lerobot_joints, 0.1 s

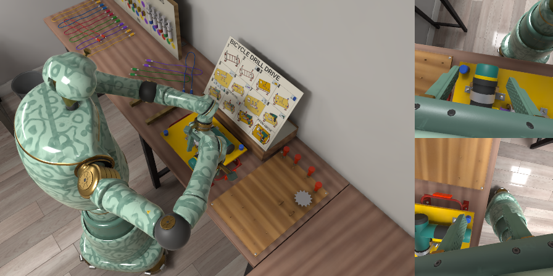R joints 131 62 -122 118 135 -100 133, 406 -299 226, 0 0 -100, -78 -62 0, 61. L joints 68 -10 -55 67 121 -128 -55, 412 -135 150, -37 -33 -87, -24 94 -26, 81. Torso joints 363. Base. Camera 161 -829 1349, 22 52 -83, 92 -40 0
{"right_j1.pos": 131.4, "right_j2.pos": 61.7, "right_j3.pos": -121.6, "right_j4.pos": 118.2, "right_j5.pos": 135.1, "right_j6.pos": -99.7, "right_j7.pos": 133.4, "right_grip.pos": 55, "left_j1.pos": 67.9, "left_j2.pos": -10.2, "left_j3.pos": -55.0, "left_j4.pos": 67.0, "left_j5.pos": 121.5, "left_j6.pos": -127.7, "left_j7.pos": -55.3, "left_grip.pos": 73, "t1.pos": 362.6, "forward.pos": 0.0, "left.pos": 0.0, "turn_left.pos": 0.0}

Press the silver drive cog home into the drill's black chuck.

{"right_j1.pos": 131.4, "right_j2.pos": 61.7, "right_j3.pos": -121.6, "right_j4.pos": 118.2, "right_j5.pos": 135.1, "right_j6.pos": -99.7, "right_j7.pos": 133.4, "right_grip.pos": 55, "left_j1.pos": 70.3, "left_j2.pos": -9.3, "left_j3.pos": -56.4, "left_j4.pos": 70.7, "left_j5.pos": 115.2, "left_j6.pos": -127.6, "left_j7.pos": -54.8, "left_grip.pos": 73, "t1.pos": 362.5, "forward.pos": -0.1, "left.pos": 0.0, "turn_left.pos": 0.0}
